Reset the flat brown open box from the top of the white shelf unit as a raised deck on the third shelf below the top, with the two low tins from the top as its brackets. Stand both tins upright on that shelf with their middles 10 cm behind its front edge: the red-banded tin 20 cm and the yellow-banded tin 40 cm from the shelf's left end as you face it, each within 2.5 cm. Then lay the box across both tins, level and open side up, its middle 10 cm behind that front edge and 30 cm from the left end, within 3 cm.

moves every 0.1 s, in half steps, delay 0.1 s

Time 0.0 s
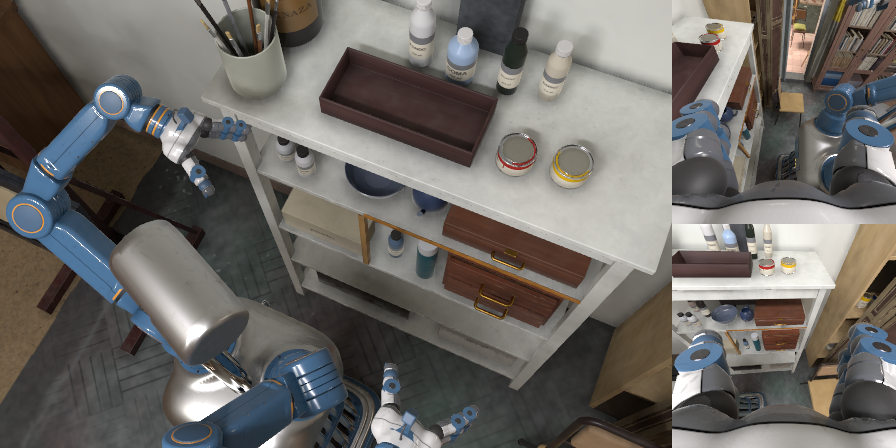C566 R515784298549538578585500447115t500428616i515570617m485570617e420793276 L425784410582540459461486409114t500572616i515429617m485429617e327807398

hold
R506500505t500505500i500495500m500495500
R513502511500500502500
R526504521497502506500
R541504532495502510500t500503500i500498500m500498500
R555506546495502513500t500505502i500496501m500496501
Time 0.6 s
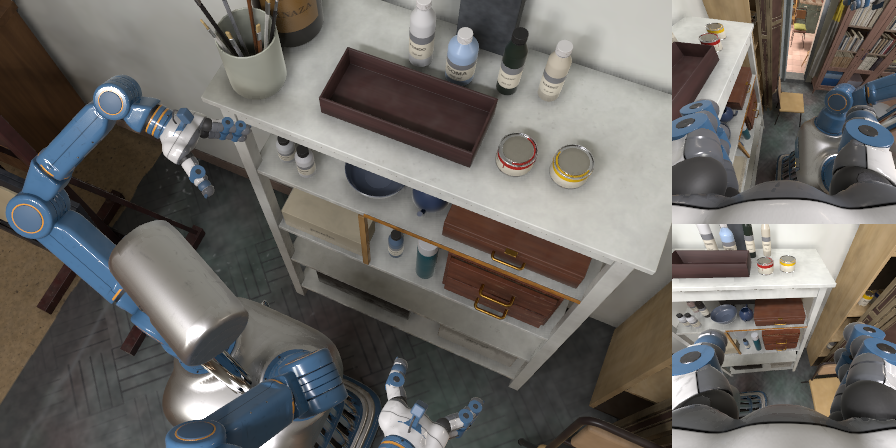C566 R519785301548541577584502446109t500433616i515565618m485565618e422791277 L425784410582540459461486409114t500572616i515429617m485429617e327807398

R568508560494504515500t500501500i500498500m500498500
R579510567494504515500t500504501i500497501m500497501
R583510569494504517500t500508502i500494502m500494502
R583510569492506517500t500499499i500502499m500502499
R581510569492506517500t500501500i500499500m500499500
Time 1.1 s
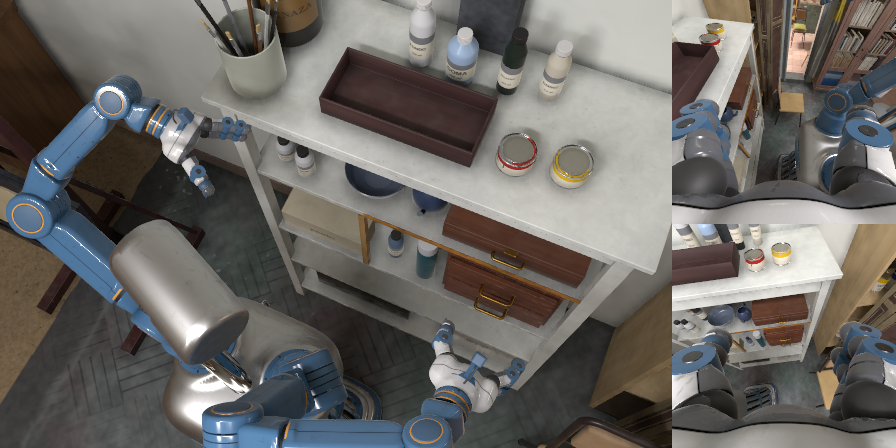C566 R539787318543553573581512443099t500439618i515561619m485561619e439779283 L425784410582540459462486409114t500572616i515429617m485429617e327807398

R579512573492506515500t500503500i500497500m500497500
R574512576493506513500t500497499i500503499m500503499
R568514578493510513500i500502499m500502499
R564518581493512511500
R559520587493512509500
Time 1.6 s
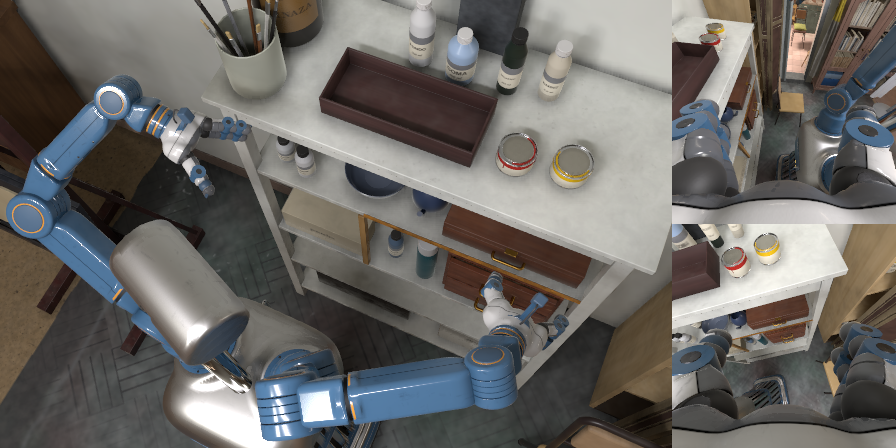C566 R560791339539564566575519437103t500437617i515563618m485563618e461772294 L425784410582540459462486409114t500572616i515429617m485429617e327807398

R555522590491514507500
R553522592491514505500
R551522592491514505500
R549522592491516505500
R544524593492516503500
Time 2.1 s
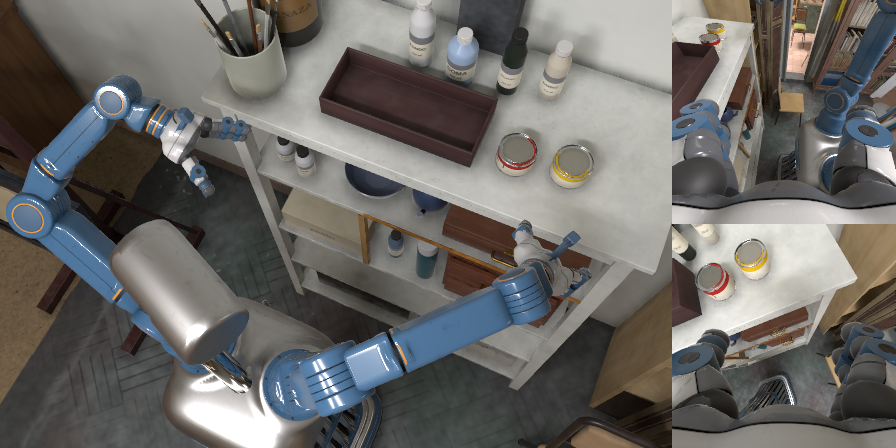C566 R575797364542572555565518426105t500435616i515563618m485563618e480772304 L425784410582540459462486409114t500572616i515429617m485429617e327807398

R536526594490518499500
R528526597490520495500
R517526600493522491500
R509528604493524489500
R503528603493524487500
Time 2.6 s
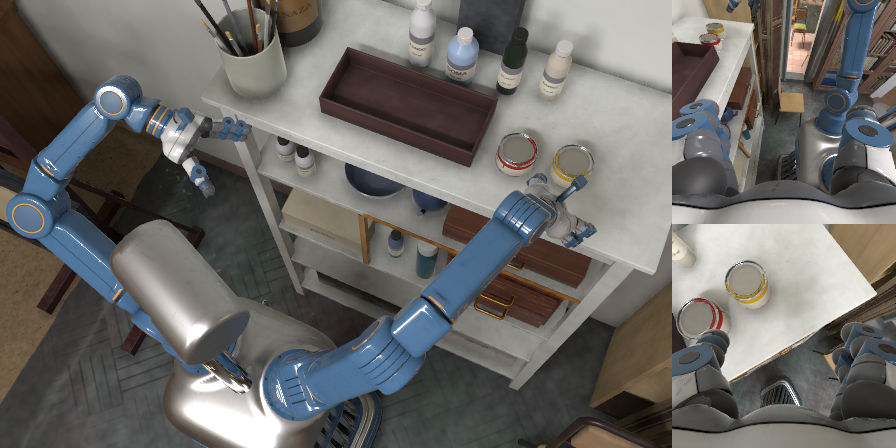C566 R583805390552575540550511414105t500435616i515563618m485563618e499777314 L425784410582540459462486409114t500572616i515429617m485429617e327807398

R501528601494524485500
R501524589496522485500
R498520574495518487500
R498514552497512492500
R498510534499508494500
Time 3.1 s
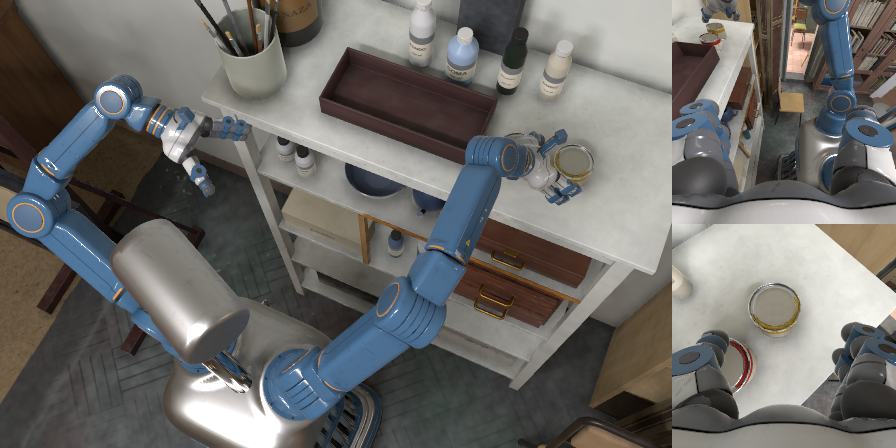C566 R584812415566571524533501406105t500435616i515563618m485563618e510785333 L425784410582540459462486409114t500572616i515429617m485429617e327807398

R500504516498506496500
hold
R500500500
hold
hold
R504504500t500504500i500495500m500496500
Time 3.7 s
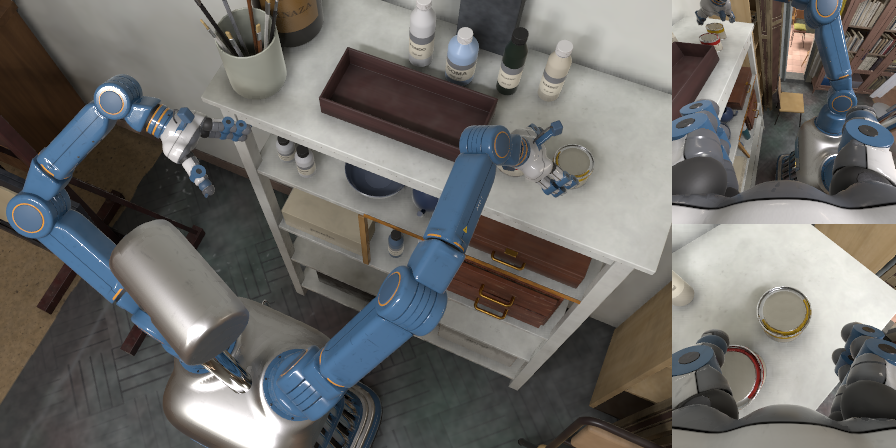C566 R584813418569569521530500405105t500435616i515563618m485563618e510788339 L425784410582540459461486409114t500572616i515429617m485429617e327807398

R512512501
R524524505m500496500
R533536508i500499500m500498500
R539544510t500507501i500494501m500494501
R541544512t500501500i500499500m500499500
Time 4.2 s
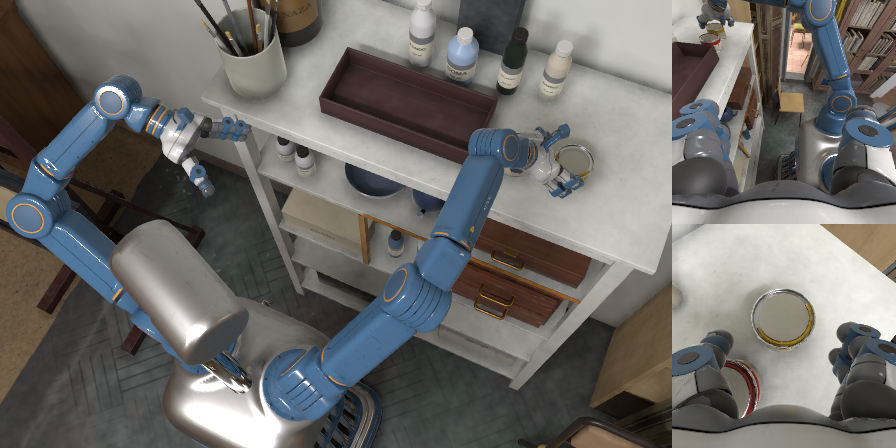C566 R590820420569570521530500405097t500439616i515559618m485559618e513791341 L425784410582540459461486409114t500572616i515429617m485429617e327807398

R537542512t500505501i500495501m500496501e527532515
R531536509t500498499i500502499m500502499
R524526505
R514516501m500502499
R506508501502498500500
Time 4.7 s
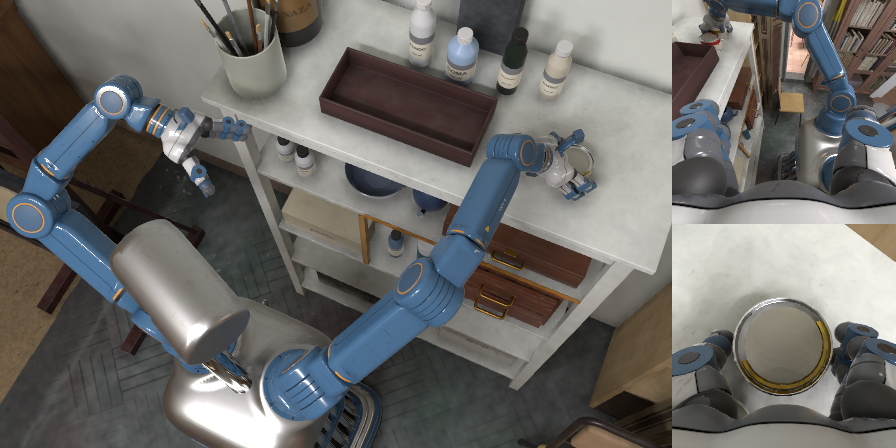C566 R598829422569570521530500405094t500441616i515557617m485558617e519798346 L426784410582540459462486409114t500572616i515429617m485429617e327807398

Ri500501500
R500498500500500500500
hold
Ri500499500m500499500
Rt500506500i500493500m500493500
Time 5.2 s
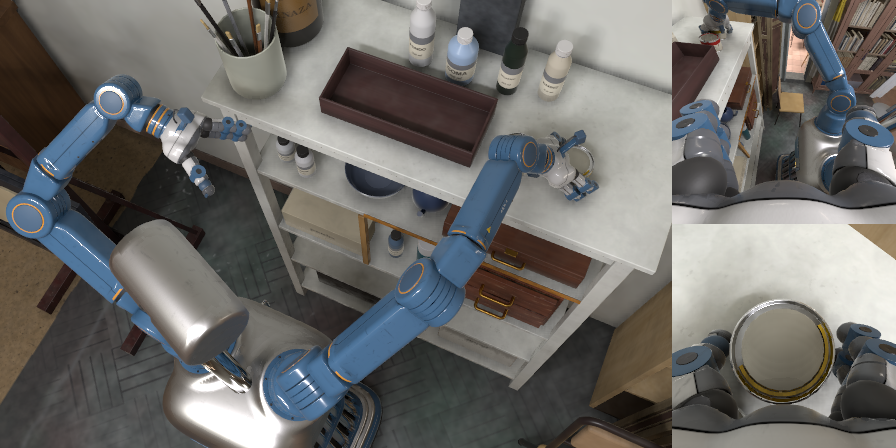C566 R599830422568570522531500405096t500440616i515559617m485558617e519799346 L425784410582540459461486409114t500572616i515429617m485429617e327807398

Rt500512500i500488500m500488500
Rt500512500i500488500m500487500
Rt500512500i500488500m500488500
Rt500499500i500500501m500500501
Rt500505500i500497500m500496500
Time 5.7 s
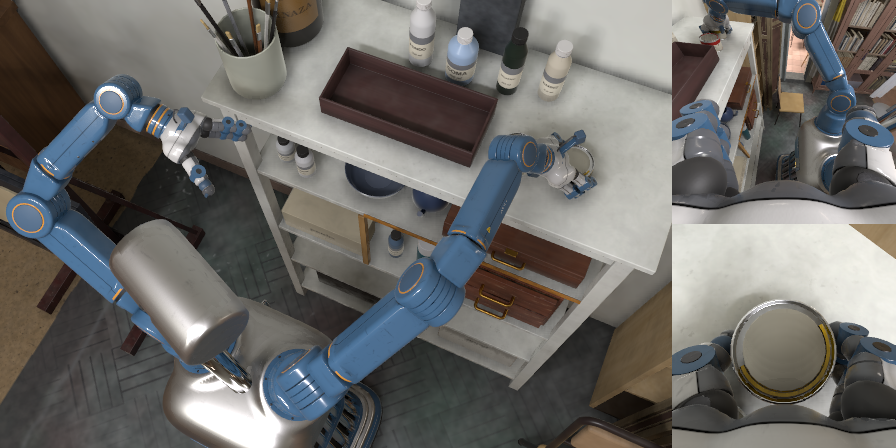C566 R599830422568570522531500405075t500450616i515547617m485548617e519799346 L425784410582540459461486409114t500572616i515429617m485429617e327807398

Rt500514498i500492499m500489499
Rt500522497i500484498m500482498
R500496498
R498488496t500523495i500482497m500478496
R495478491
R490468485m501478496
R481462474500496500500
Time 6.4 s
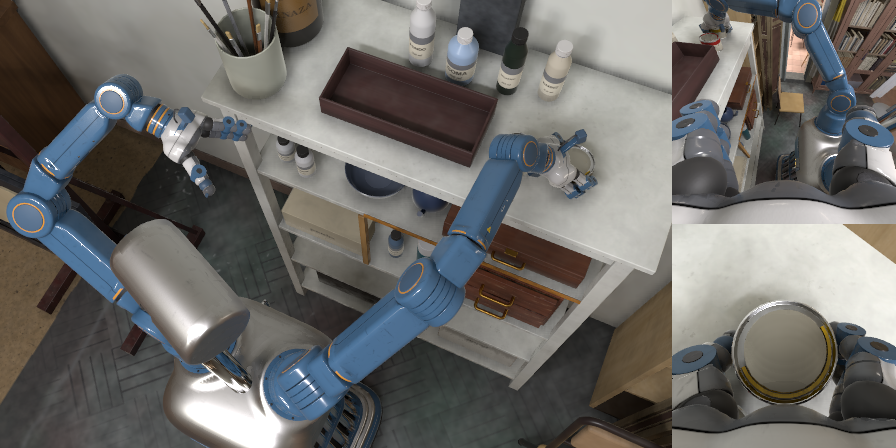C566 R599828422568570522530500405071t500453616i515545617m484548617e519798345 L426784410582540459461486409114t500572616i515429617m485429617e327807398

R472462459500494500500
R460466441500490500500
R451474428500486500500
R442482417500484500500
R435488411500482500500
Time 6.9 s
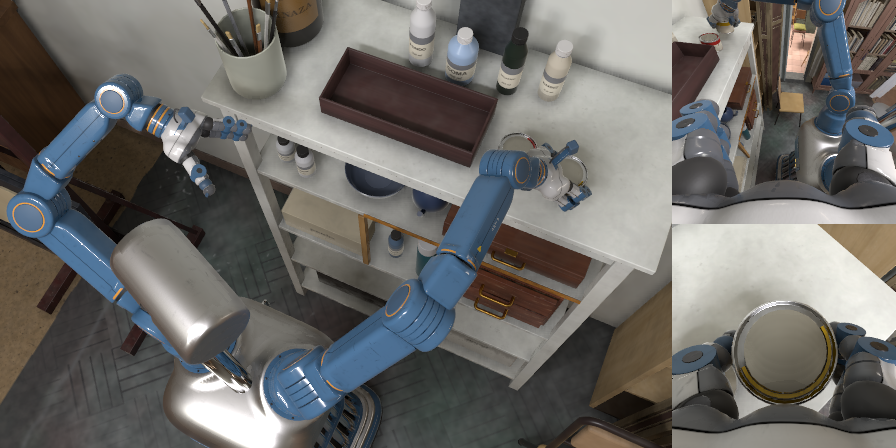C566 R590820410567569527538500407071t500453616i515545617m484548617e512786330 L426784410582540459461486409114t500572616i515429617m485429617e327807398

R433494412500478502500
R434500417500478502500
R437514427500480502500
R442530442500478502500
R448550462498476500500
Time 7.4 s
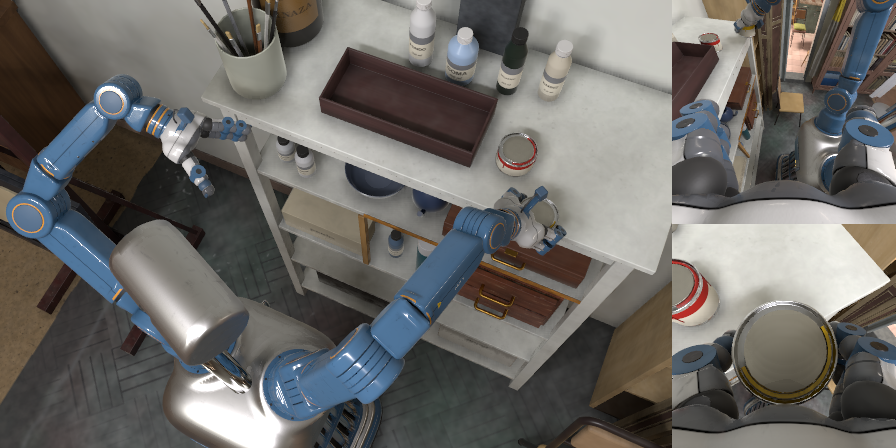C566 R573820387561569539554500416071t500453616i515545617m484548617e488773309 L425784410582540459461486409114t500572616i515429617m485429617e327807398

R450568479498476500500
R452586493500476502500
R455594505500476502500
R457598511500478500500
R456600515500478500500
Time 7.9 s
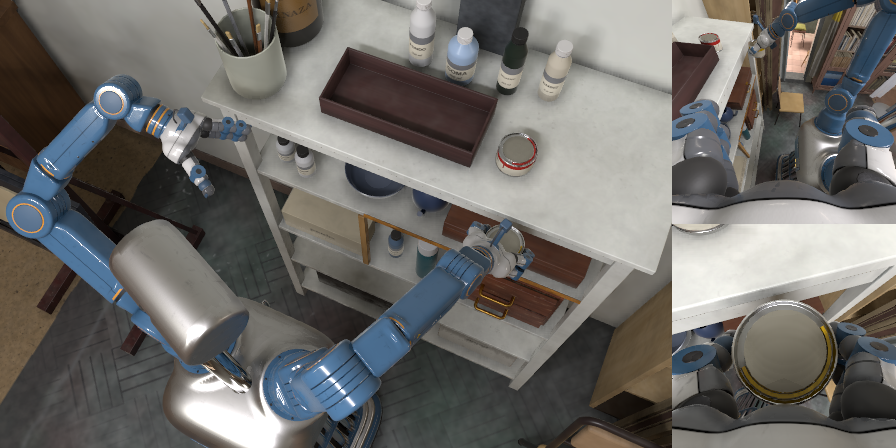C566 R560837382551569551570500429071t500453616i515545617m484548617e482772303 L425784410582540459461486409114t500572616i515429617m485429617e327807398

R456600519500480500500
R455600523500480502500
R457600524500482502500
R457598526500482500500
R457598526500482500500i501482497m502479496e581540535
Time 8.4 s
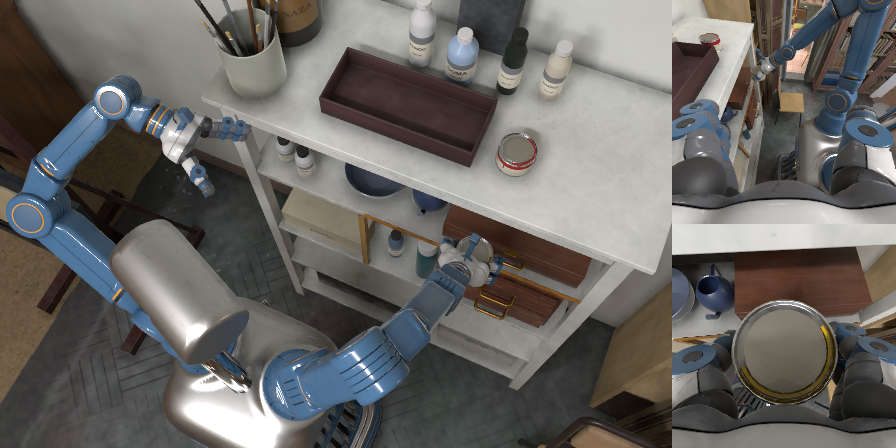C566 R548868388539570560584500446071t500453616i515545617m484548617e494775310 L425784410582540459462486409114t500572616i515429617m485429617e327807398

R455598525500484500500e587550535
R457598522500486500500e586558543
R455598525500486500500e581564555
R455596525500488500500e574574560
R453596523500492500500
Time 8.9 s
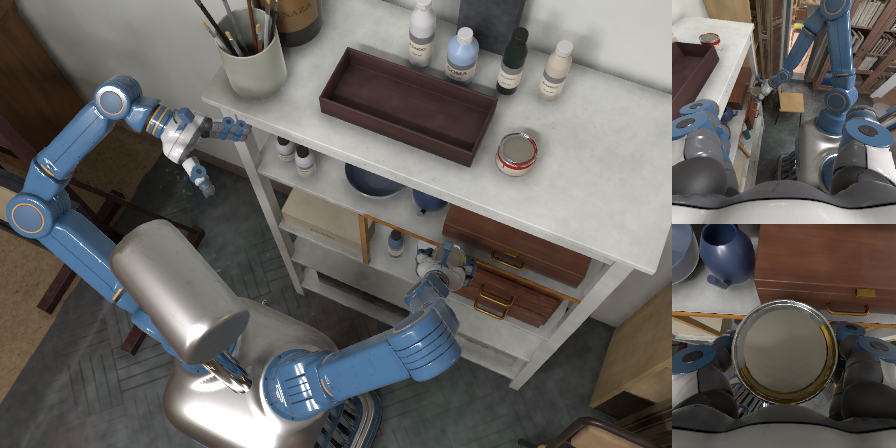C566 R536895395530570565591500458071t500453616i515545617m484548617e517790322 L426784410582540459462486409114t500572616i515429617m485429617e327807398

R453596523500496500500
R453596523500496500500
R453596523500496500500
R453596523500496500500
R453598523500496500500
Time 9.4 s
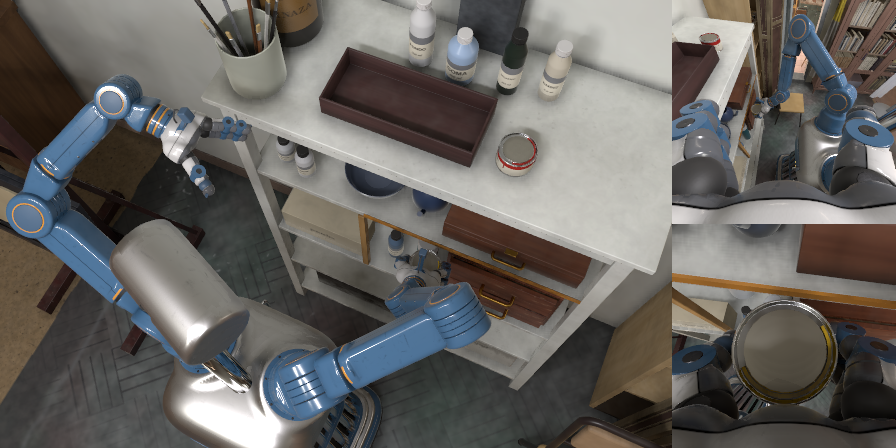C566 R525920401527570567593500463071t500453616i515545617m484548617e533815341 L425784410582540459462486409114t500572616i515429617m485429617e327807398

R453596523500496500500
R453596523500496500500
R453596521500496500500
R453596521500496500500
R453596523500496500500
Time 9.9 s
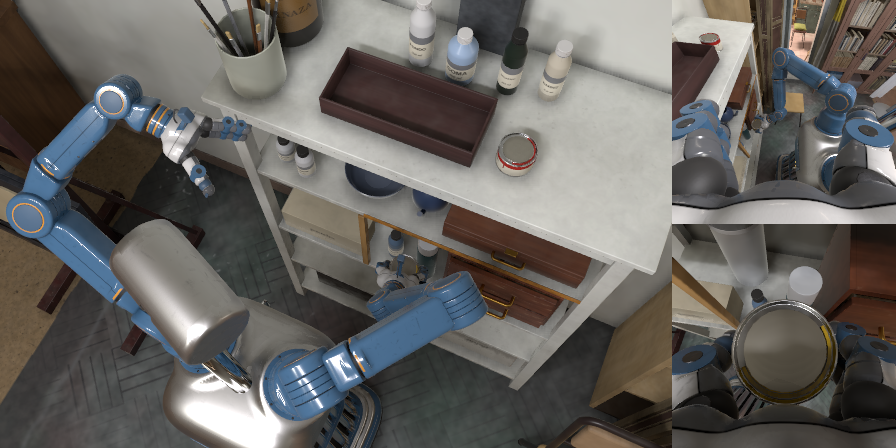C566 R511950409524570568594500467071t500453616i515545617m484548617e536846356 L425784410582540459462486409114t500572616i515429617m485429617e327807398

R455594523500496500500
R457590522500496500500
R462580518
R466566515500498502500
R475548509
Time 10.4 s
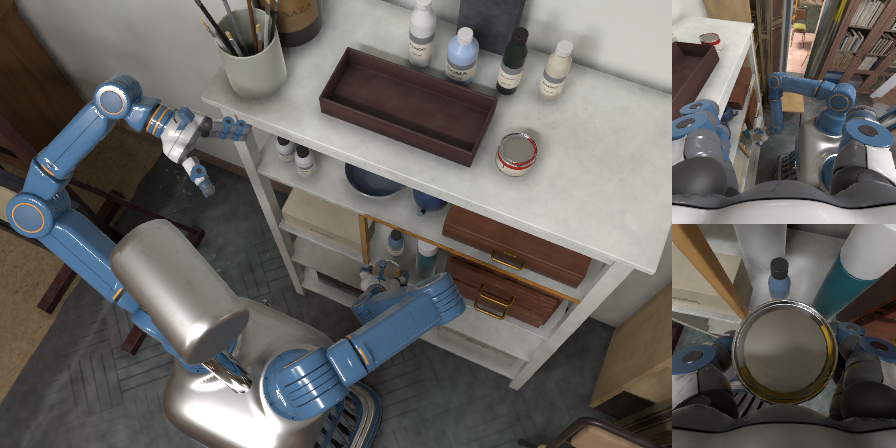C566 R500975415522569569595500470071t500453616i515545617m484548617e528873365 L425784410582540459462486409114t500572616i515429617m485429617e327807398

R485530506500498500500
R492514503
R496504500
hold
hold
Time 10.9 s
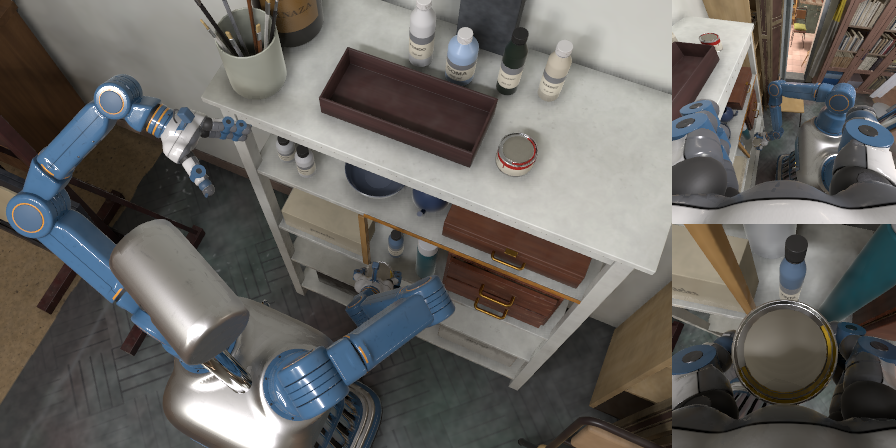C566 R496983417521569569596500471071t500453616i515545617m484548617e524880366 L425784410582540459461486409114t500572616i515429617m485429617e327807398

hold
R500502500 L498502498
R500508500e500508502 L498510498e500510500
R500516498e500516502 L500518500e502520500
R500522498e502522502 L500524500e502526500
R500526500e500528500 L500528498e502530500
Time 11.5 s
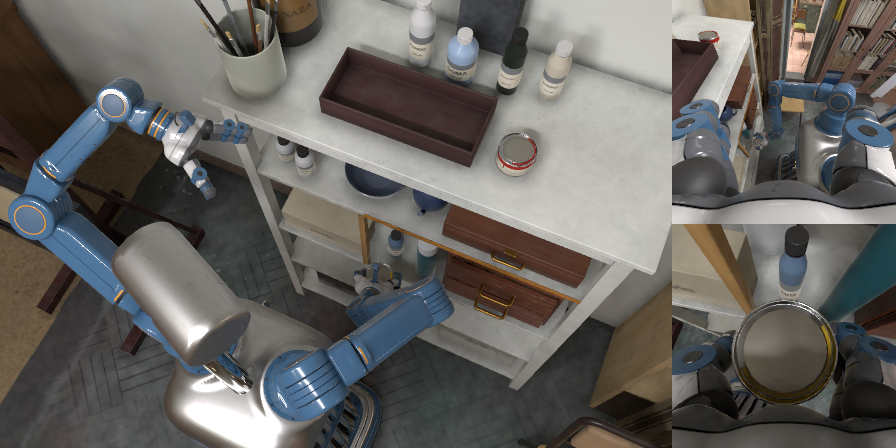C566 R496986417521570569596500471071t500453616i515545617m484548617e523882366 L425787410582540459462486409114t500572616i515429617m485429617e327809398

R498534500e500534500 L500534498e500536500
R498540498e500540500 L498540498e500540500
R500546498e498546500 L498546500e498544500
R500548500e498548500 L498550500e496546500
R500544500e500544500 L500546498e498544500
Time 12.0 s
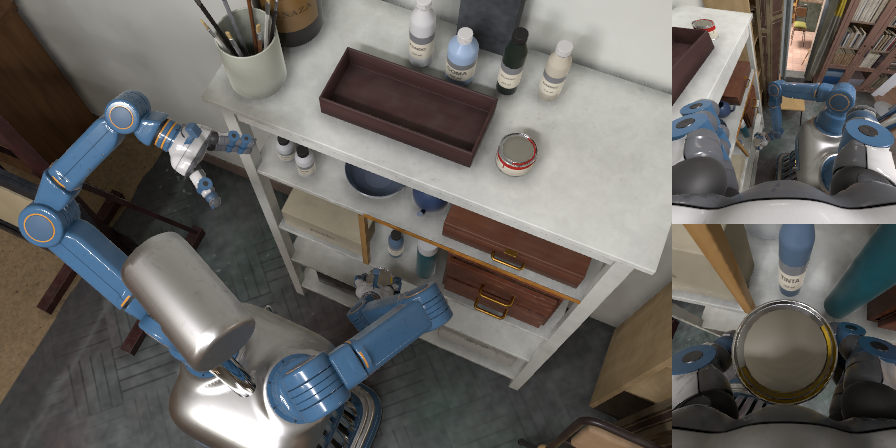C566 R496998417521569569596500471071t500453616i515545617m484548617e523893366 L425799410582540459461486409114t500572616i515429617m485429617e327820398

R498542498e500542500 L500544498e500542500
R498538498m503479496e500540500 L500540498e500540500
R498538500e500540500 L498540498e500540500
R500538500e500540500 L498540498e500540500
R500538498e502538500 L498538500e500540500
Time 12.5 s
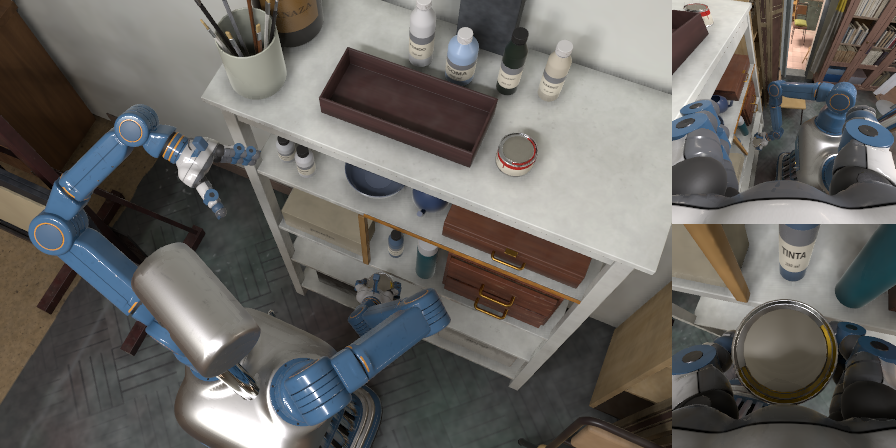C566 R496999417521569569596500471071t500453616i516545617m485548617e523905366 L425811410582540459461486409114t500572616i515429617m485429617e327831398

R500538498e502540500 L500540500e500540500
R500540500e500542500 L500542498e500542500
R500540500e500540500 L500540498e500542500
R500538500e502538500 L498538498e500540500
R500540500e500540500 L498542500e500540500
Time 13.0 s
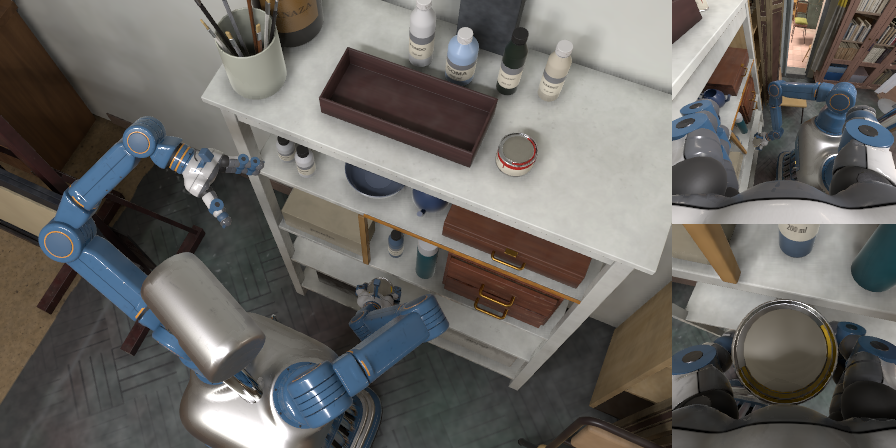C566 R496999417521570569596500471071t500453616i516545617m485548617e523916366 L425822410582540459461486409114t500572616i515429617m485429617e327843398

R498538498e500540500 L500542500e500540500
R498538498e500538500 L500540498e500540500
R500536500e502538500 L500538498e500540500
R500538500e502538500 L498538498e502540500
R500540498e500542500 L498540500e500542500
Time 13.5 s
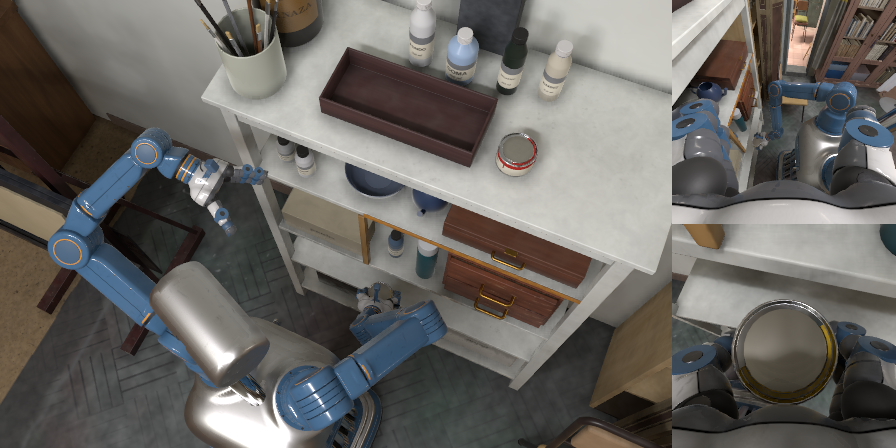C566 R496999417521570569596500471071t500453616i516545617m485548617e523927366 L425832410582540459461486409114t500572616i515429617m485429617e327854398

R500540498e500540500 L500540500e500540500
R500538500e500538500 L500540498e500540500
R500536500e502538500 L500538498e500540500
R498540500e500540500 L498540498e500542500
R498538498e500540500 L498540498e500540500
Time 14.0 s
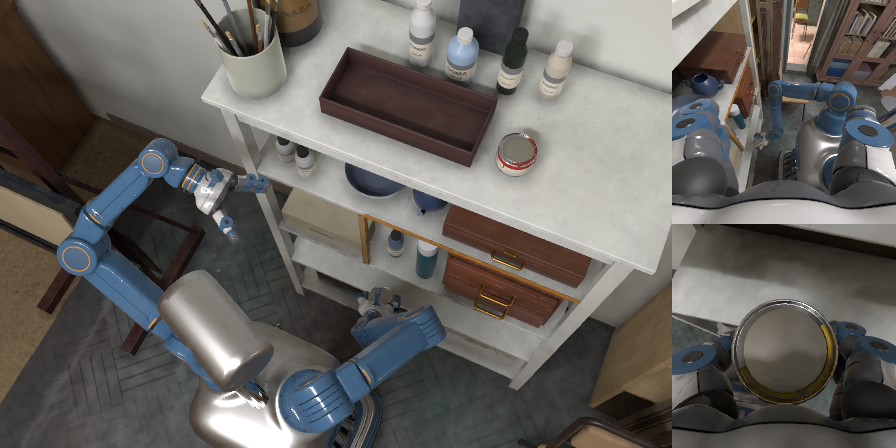C566 R496999417521569569596500471071t500453616i516545617m485548617e523938366 L425844410582540459462486409114t500572616i515429617m485429617e327865398

R500536498e502538500 L500538500e500538500
R500538500e502538500 L500538500e500538500
R500540500e500540500 L500542498e500542500
R500540498e500540500 L498542498e500542500
R500538498e500540500 L498540500e500540500
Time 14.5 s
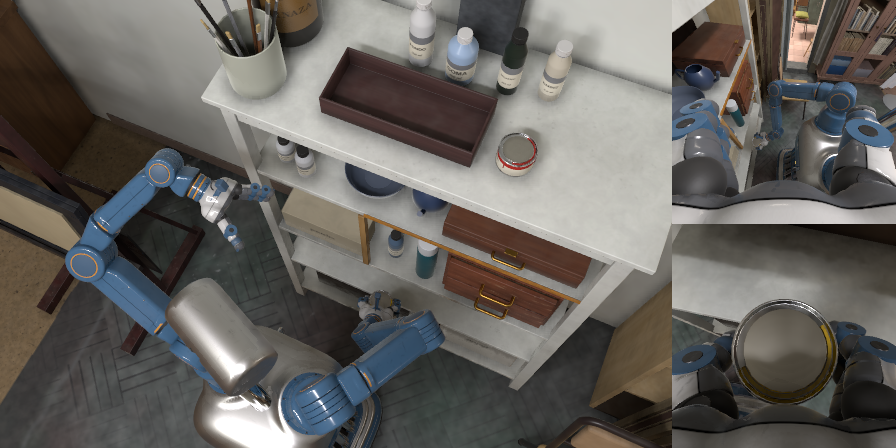C566 R496999417521570569596500471071t500453616i516545617m485548617e523950366 L426854410582540459461486409114t500572616i515429617m485429617e327876398

R498538500e500538500 L500538500e500538500
R498536500e500538500 L500536498e500538500
R500534500e502536500 L500536498e502538500
R500536498e502538500 L498538500e500540500
R500540498i499483497m501479496e500540500 L500540500e500540500
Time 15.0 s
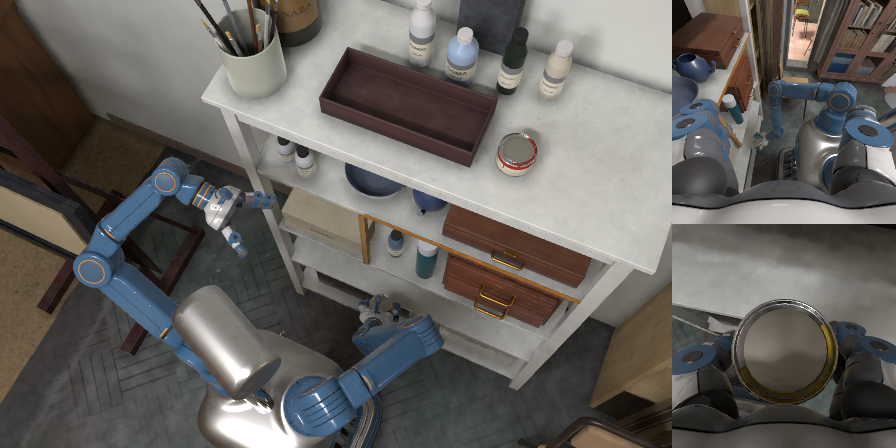C566 R496999417521569569596500471071t500453616i516545617m485548617e523960366 L425865410582540459462486409114t500572616i515429617m485429617e327887398

R500538500e500538500 L500540498e500540500
R500538500e500538500 L500540498e500540500
R500536500e502538500 L498538498e500540500
R498532498e504534500 L498532500e502538500
R500524498e504526500 L500526500e506532501
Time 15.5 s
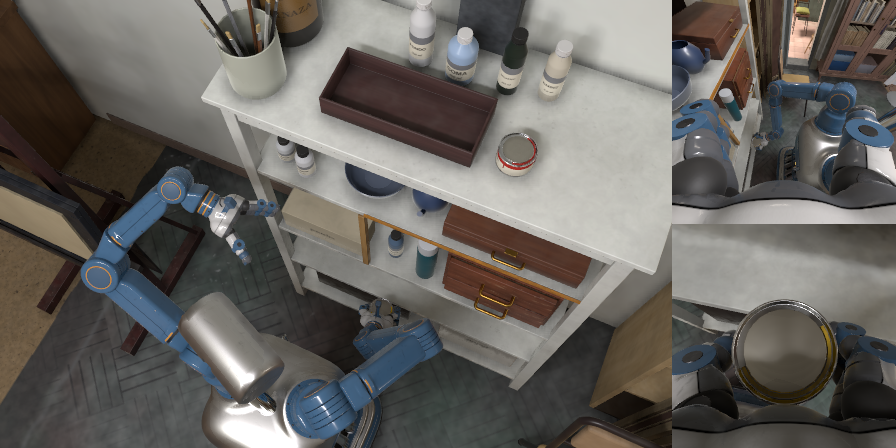C566 R496999417521569569596500471071t500453616i515545617m485548617e523971366 L425877410582540459461486409114t500572616i515429617m485429617e327898398

R500518500e502520502 L500518498e504522500
R500510500e500512500 L500512498e500514500
R500504500
hold
hold
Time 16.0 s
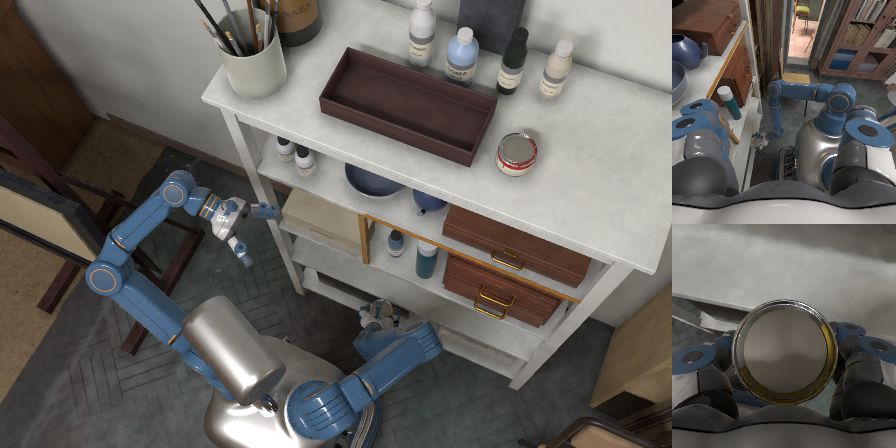C566 R496999417521569569596500471071t500453616i515545617m485548617e524976366 L425880410582540459461486409114t500572616i515429617m485429617e327903398

hold
R501502508
R506506521
R512512539500502500500
R516518556
R521522569500504500500
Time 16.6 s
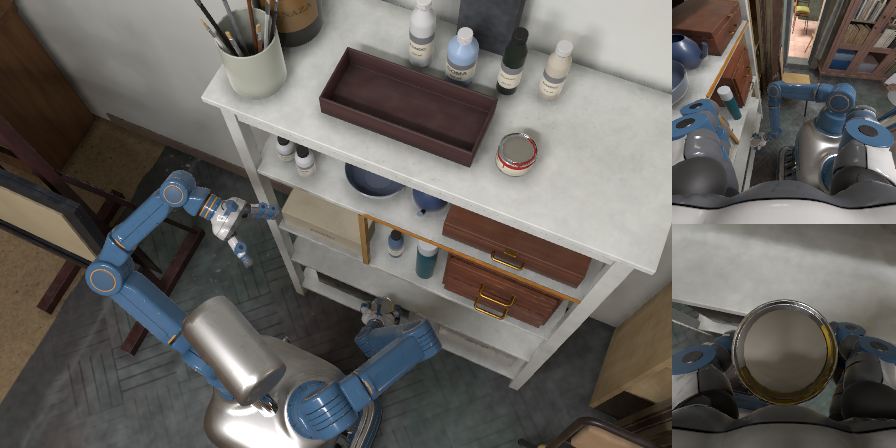C566 R497999422521569569596500471071t500453616i515545617m484548617e522977368 L426880410582540459461486409114t500572616i515429617m485429617e327903398

R526524577
R526522579500502500500
R526520577500502500500
R525518571
R523516567500502500500
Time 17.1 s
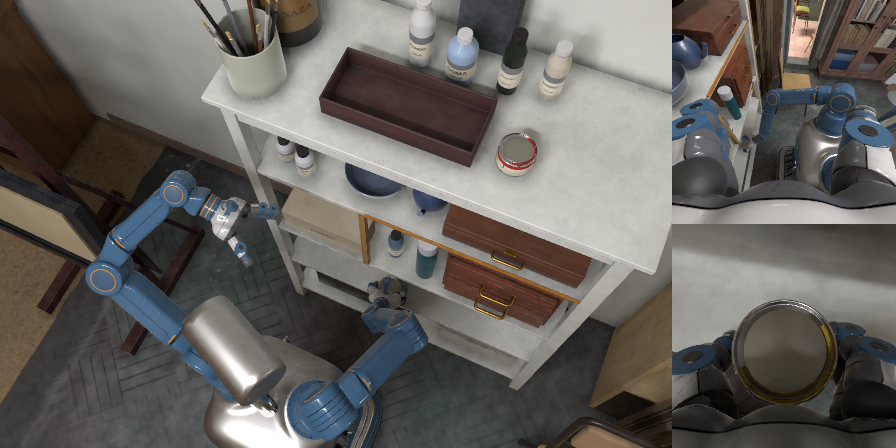C566 R504999443523569568595500468071t500453616i515545617m484548617e513983374 L426880410582540459462486409114t500572616i515429617m485429617e327903398

R520512556
R517510546
R513506532
R508502519
R503498508
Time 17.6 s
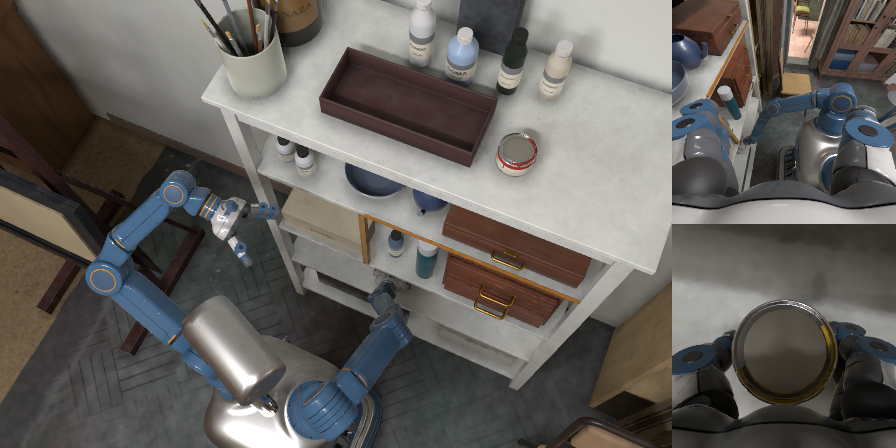C566 R509999457523570568595500468071t500453616i515545617m484548617e502990377 L425880410582540459462486409114t500572616i515429617m485429617e327903398

hold
hold
hold
hold
R500504500
R500508500
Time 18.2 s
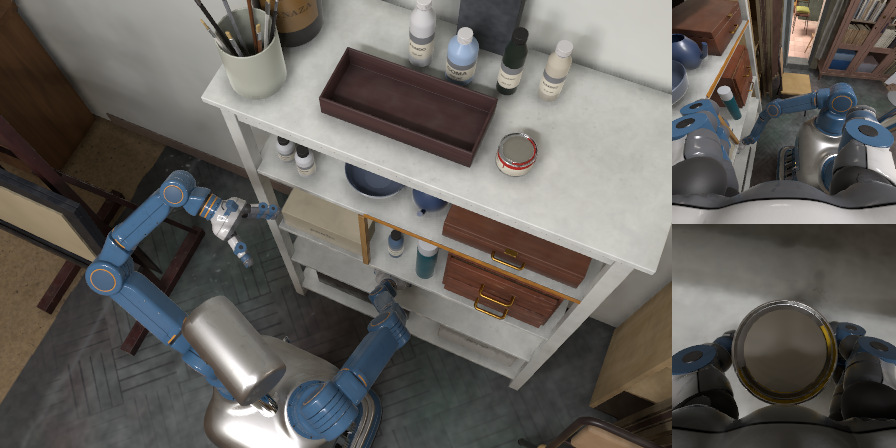C566 R510999458523570568595500468071t500453616i515545617m484548617e501990377 L426880410582540459461486409114t500572616i515429617m485429617e327903398

R500510498
R500510498
R500510500
R498510500
R498510498
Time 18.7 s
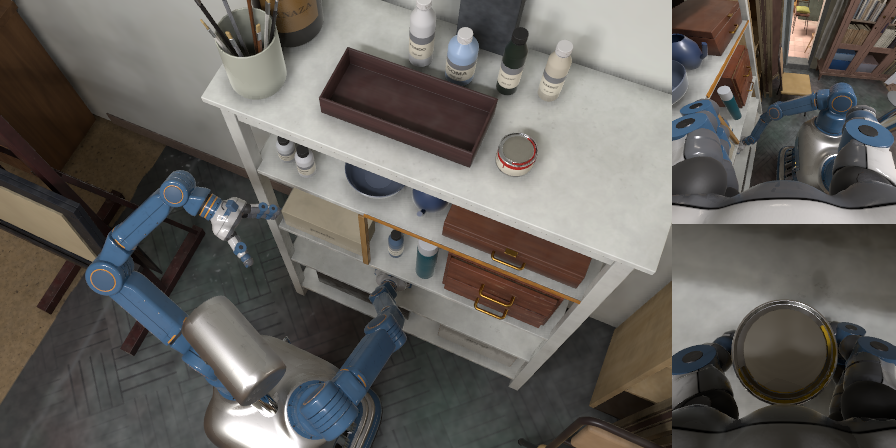C566 R510999458523569568595500467071t500453616i515545617m485548617e499994377 L426880410582540459461486409114t500572616i515429617m485429617e327903398

R500498498
hold
R500498500
hold
R498498500
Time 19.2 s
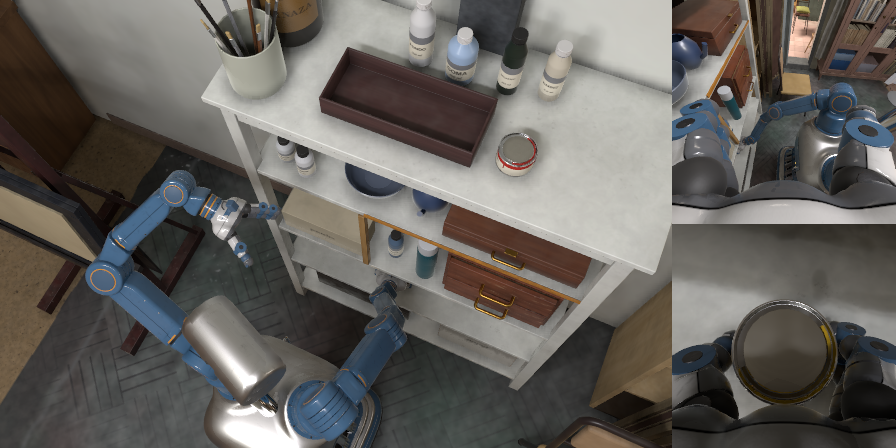C566 R510999458523570568595500468071t500453616i515545617m485548617e499994377 L425880410582540459461486409114t500572616i515429617m485429617e327903398

hold
R500500500t500513498i500490499m501488499
Rt500501500i500499500m500499500
Rt500499500i500501500m500501500
Rt500499500i500501500m500501500
Rt500499500i500502500m500502500
Rt500498500i500502500m500502500
